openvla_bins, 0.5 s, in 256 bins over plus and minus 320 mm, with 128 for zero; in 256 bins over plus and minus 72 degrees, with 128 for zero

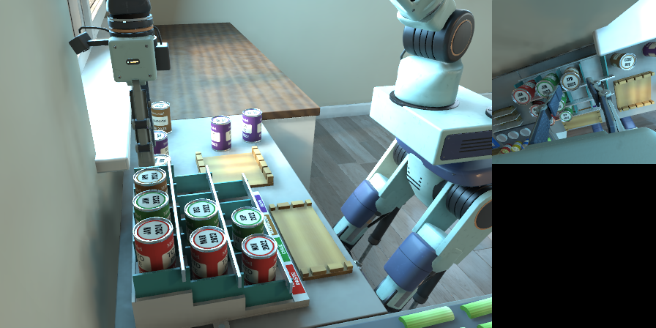R -167 -32 698, 0 88 48, -18 -47 87, 60. Base. Camera 1299, 0 -88 -48

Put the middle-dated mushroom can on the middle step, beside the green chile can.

125 119 145 128 72 98 111 128 128 128
